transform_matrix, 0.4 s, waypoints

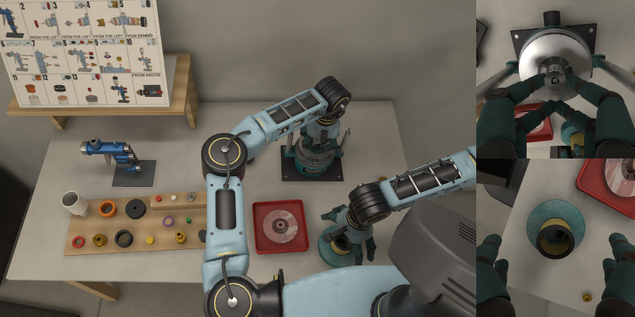R 280 -34 105, 0 0 -100, 87 50 0, 112, tips 18 -73 127, 19 72 128, -19 72 128, -19 -72 128. L 534 23 142, 0 0 -100, -9 -100 0, 20, tips 18 17 130, 19 -19 130, -19 -5 127, -19 5 126. Base. Camera -10 200 1032, 49 5 -87, 2 -100 -4
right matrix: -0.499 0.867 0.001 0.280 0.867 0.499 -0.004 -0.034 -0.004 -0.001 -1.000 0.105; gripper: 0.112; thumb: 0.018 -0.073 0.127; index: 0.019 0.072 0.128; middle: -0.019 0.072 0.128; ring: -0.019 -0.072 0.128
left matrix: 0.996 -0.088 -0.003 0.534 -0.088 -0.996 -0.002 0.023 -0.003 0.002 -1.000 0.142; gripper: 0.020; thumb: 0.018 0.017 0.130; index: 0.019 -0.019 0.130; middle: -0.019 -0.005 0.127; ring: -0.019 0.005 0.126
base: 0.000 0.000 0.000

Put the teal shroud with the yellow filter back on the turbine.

right matrix: -0.504 0.864 0.000 0.280 0.864 0.504 -0.002 -0.034 -0.002 -0.001 -1.000 0.105; index: 0.019 0.073 0.127; middle: -0.019 0.072 0.127
left matrix: 0.785 -0.620 -0.001 0.538 -0.620 -0.785 0.000 0.034 -0.001 0.001 -1.000 0.143; gripper: 0.006; thumb: 0.018 -0.009 0.117; index: 0.018 0.021 0.105; middle: -0.019 0.021 0.108; ring: -0.019 -0.021 0.107
